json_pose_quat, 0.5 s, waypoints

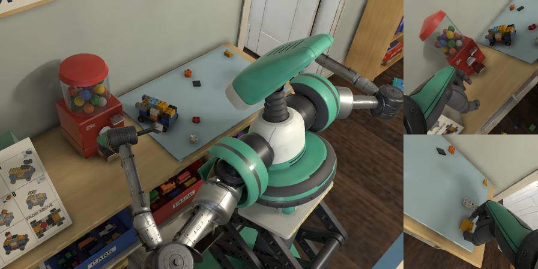R 336 -463 36, 0 0 -100, 100 -6 0, 16, tips 15 25 124, 15 69 125, 7 43 74, -10 40 66, -21 40 59. L 394 334 178, 0 -1 -100, -93 38 0, 29, tips 15 -17 124, 15 -77 125, 6 -44 74, -10 -41 66, -22 -39 60. Base. Camera -280 829 1140, 42 -55 -72, -75 -66 6
{"right": {"position": [0.336, -0.463, 0.036], "rotation": [0.001, -0.730, -0.684, -0.001], "gripper": 0.016, "thumb": [0.015, 0.025, 0.124], "index": [0.015, 0.069, 0.125], "middle": [0.007, 0.043, 0.074], "ring": [-0.010, 0.040, 0.066], "little": [-0.021, 0.040, 0.059]}, "left": {"position": [0.394, 0.334, 0.178], "rotation": [0.001, 0.557, -0.830, 0.002], "gripper": 0.029, "thumb": [0.015, -0.017, 0.124], "index": [0.015, -0.077, 0.125], "middle": [0.006, -0.044, 0.074], "ring": [-0.010, -0.041, 0.066], "little": [-0.022, -0.039, 0.060]}, "base": [0.000, 0.000, 0.000]}

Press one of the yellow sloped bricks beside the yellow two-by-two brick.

{"right": {"position": [0.359, -0.399, 0.103], "rotation": [0.003, -0.636, -0.772, 0.001], "gripper": 0.000, "thumb": [0.017, 0.044, 0.119], "index": [0.018, 0.050, 0.120], "middle": [0.007, 0.043, 0.069], "ring": [-0.010, 0.040, 0.061], "little": [-0.020, 0.040, 0.056]}, "left": {"position": [0.393, 0.334, 0.178], "middle": [0.007, -0.043, 0.074], "little": [-0.021, -0.040, 0.059]}, "base": [0.000, 0.000, 0.001]}
